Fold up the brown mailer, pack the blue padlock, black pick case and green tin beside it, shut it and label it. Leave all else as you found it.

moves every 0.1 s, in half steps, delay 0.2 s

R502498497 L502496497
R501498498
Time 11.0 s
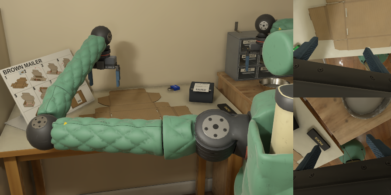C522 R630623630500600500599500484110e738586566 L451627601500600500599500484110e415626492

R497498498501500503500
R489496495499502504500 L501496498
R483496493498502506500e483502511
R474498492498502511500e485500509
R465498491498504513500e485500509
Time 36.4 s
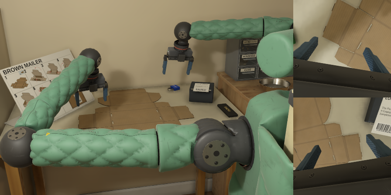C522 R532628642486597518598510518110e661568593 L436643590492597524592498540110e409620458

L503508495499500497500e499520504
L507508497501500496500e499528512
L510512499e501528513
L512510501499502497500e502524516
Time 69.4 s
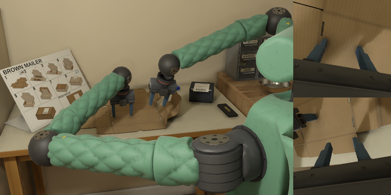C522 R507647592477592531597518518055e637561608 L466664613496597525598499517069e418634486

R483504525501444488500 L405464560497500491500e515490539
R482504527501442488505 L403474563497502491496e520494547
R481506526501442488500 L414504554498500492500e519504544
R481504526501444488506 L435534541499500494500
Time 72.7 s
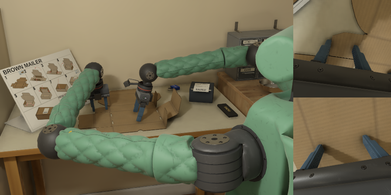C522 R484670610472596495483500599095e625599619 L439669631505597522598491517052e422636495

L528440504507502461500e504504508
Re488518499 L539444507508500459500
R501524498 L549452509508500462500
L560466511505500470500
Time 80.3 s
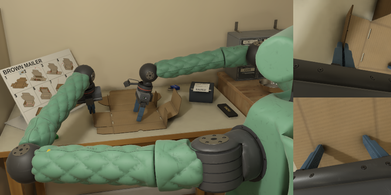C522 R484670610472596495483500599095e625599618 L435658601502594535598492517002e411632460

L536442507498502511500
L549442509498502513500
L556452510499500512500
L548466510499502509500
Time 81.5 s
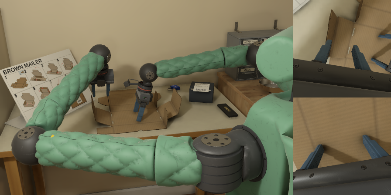C522 R484670610472596495483500599095e625599618 L444637600494594534598500517050e411624464

L514518406502502487500e489512404
L510556435
L505586470499500497500
L507598490
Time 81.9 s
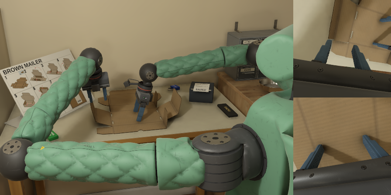C522 R484670610472596495483500599095e625599618 L445642579503593536598490516050e409626444

L505600496
L506580499
L504560498e502516494
L503536499
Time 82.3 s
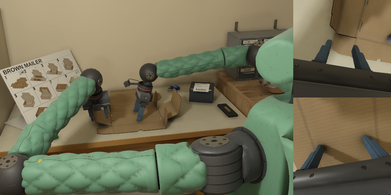C522 R484670610472596495483500599095e625599618 L446661578504593535598490517050e409633440

L503522499
hold
L500500500
hold
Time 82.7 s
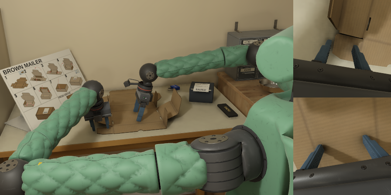C522 R484670610472596495483500599095e625599618 L446669578504593535598490517050e409634439

hold
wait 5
L511504502
L517508504501500503500
L515504503
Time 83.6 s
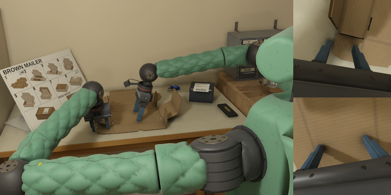C522 R484670610472596495483500599095e625599618 L447669578503593536598490517050e409634439

L513502502
L511500502498500499500
L511498502499500497500
L511484502501500491500
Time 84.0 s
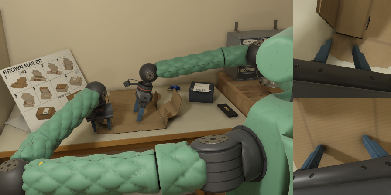C522 R484670610472596495483500599095e625599618 L448669578501594535598492517051e409634440

L513468502503502485500
L519450503506502473500
L528440504508500462500
L538444508509500458500
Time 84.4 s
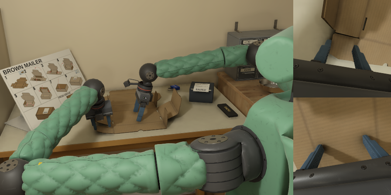C522 R485670610473596495483500598095e625598618 L449664578510593536597482517051e409633439

L547454509507502461500
L557466511507502468500e501506510
L566480513504500479500e501506517
L574500515502500487500e501512527
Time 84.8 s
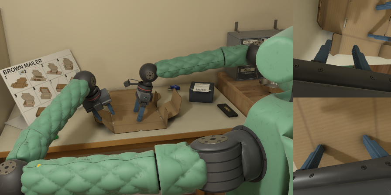C522 R485670610472596495483500598095e625599618 L458651580534585541589457516050e409633438

L574522515500502493494
L568550514
L553570511498500499500
L537554505
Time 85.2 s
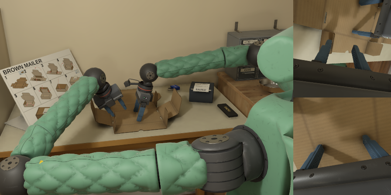C522 R485670610472596495483500598095e625599618 L470655582536584541588454515048e409635444

L527544503500500500497
L516532501
L503510499501500503503
L486472496498500518500
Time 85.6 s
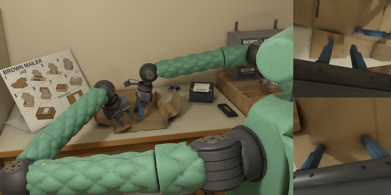C522 R485670610473596495483500598095e625598618 L476665583536584541588455516040e410639446

L472436491493500532510
L467412481492500538500e497450527
L469412463492500538495e497450512
L470450444485502531500e498462496
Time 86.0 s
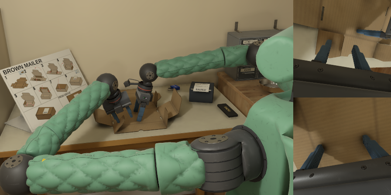C522 R485670610472596495483500598095e625598618 L470652580516591537596476517050e409632449

L469498434476502522495
L469530434473502518500
L473548446475502517495
L483554475483502511500
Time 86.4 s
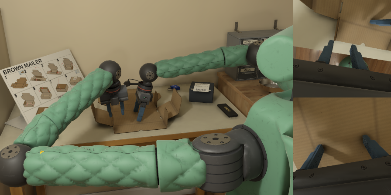C522 R485670610473596495483500598095e625598618 L464651568502597524598494517040e409626445

L492552504495500504495
L497540515
L501522513500500500495
L503508507
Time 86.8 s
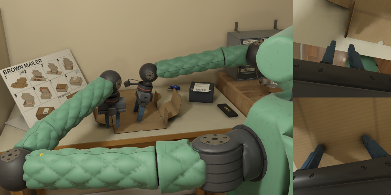C522 R485670610473596495483500598095e625598618 L461662567497598517599500517025e409629445

L502500501500500500495
hold
L503498499500500500495
hold
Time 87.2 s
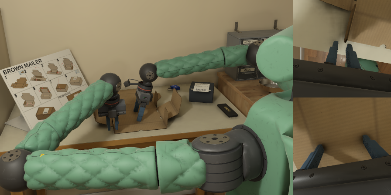C522 R485670610473596495483500598095e625598618 L461663567497598517599500517020e409630446

L502498501500500500495
L502498501
L502498501500500500497
hold
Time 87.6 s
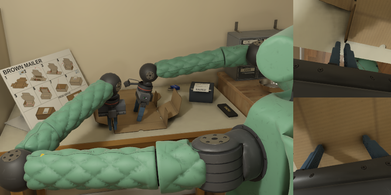C522 R485670610473596495483500598095e625598618 L461663567498598517599499517010e409630446

L503498499500500500497
hold
hold
L502488508499500502500
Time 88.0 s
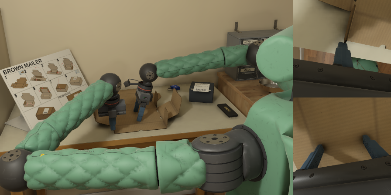C522 R485670610473596495483500598095e625598618 L461664567498598517599499517000e409630446

L503478517501498503500
L501466527
L496456538
L493456551500500500500
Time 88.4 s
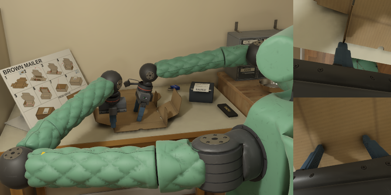C522 R485670610472596495483500599095e625598618 L461658571497598517598500518000e409629450

L490466558e508488560
L490480563
L490492563
L489504560
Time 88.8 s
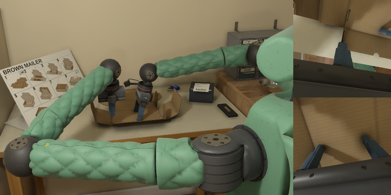C522 R485670610472596495483500599095e625598618 L459652584497599517598500518000e411626461

L491512554
L493516539
L496510528
L497482519
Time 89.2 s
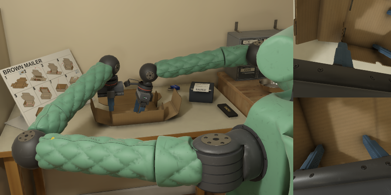C522 R485670610472596495483500599095e625598618 L457653594497599517598500518000e413627470

L497454522
L491456554499500502500e516482559
Re490522501 L486478587497500501500e526486584
L485492603496500499500e534492597
